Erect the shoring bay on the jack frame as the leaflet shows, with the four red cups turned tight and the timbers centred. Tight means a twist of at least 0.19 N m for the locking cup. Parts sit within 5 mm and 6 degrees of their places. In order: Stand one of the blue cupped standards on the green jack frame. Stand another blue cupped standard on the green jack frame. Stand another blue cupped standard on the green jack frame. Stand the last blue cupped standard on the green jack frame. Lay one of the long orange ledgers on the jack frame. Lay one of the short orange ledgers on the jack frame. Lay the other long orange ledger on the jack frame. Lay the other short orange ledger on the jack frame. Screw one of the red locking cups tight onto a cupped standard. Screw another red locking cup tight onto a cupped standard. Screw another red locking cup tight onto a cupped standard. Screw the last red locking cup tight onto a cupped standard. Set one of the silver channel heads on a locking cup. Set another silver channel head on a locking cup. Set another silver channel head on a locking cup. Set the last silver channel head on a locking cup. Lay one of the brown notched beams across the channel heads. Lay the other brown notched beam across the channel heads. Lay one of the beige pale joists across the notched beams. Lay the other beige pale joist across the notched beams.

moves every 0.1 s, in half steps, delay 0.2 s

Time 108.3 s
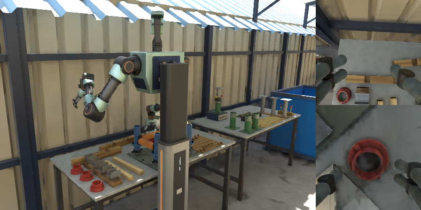C513 R486696799500600500401500490075t500454645i512545647m488545647e531608740 L364607707466585540576500565062t500540645i512461646m488461646e408598620

R502516499t500505500i500495500m500495500
Rt500505500i500495500m500495500
Rt500505500i500495500m500495500
Rt500505500i500495500m500495500
Rt500505500i500495500m500495500
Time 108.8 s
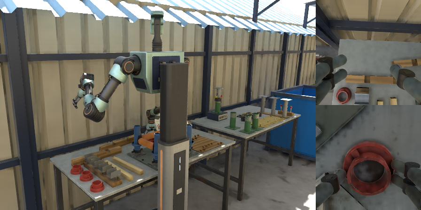C513 R486703799500600500401500490062t500460645i512540647m488539647e528607743 L364607707466585540576500565062t500540645i512461646m488461646e408598620

Rt500505500i500495500m500495500
Rt500499500i500495500m500499500
Rt500501500i500499500m500499500
Rt500513497i500491498m500490498
Rt500525494i500483496m500482496
R502496501t500532489i500476493m500475493
R500482500
R500464500500498500500t500531489i500475493m500474493
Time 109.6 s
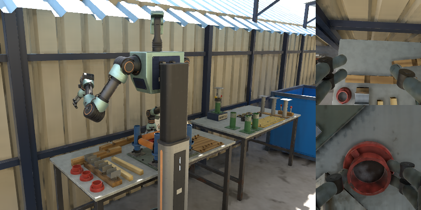C513 R486703799500600500401500490050t500466645i512533647m488534647e528607743 L364607707466585540576500565062t500540645i512461646m488461646e408598620

R507438498500494500500
R514414495502488501500
R522394496502478501500
R528378495501470502500
R536370497501462502500
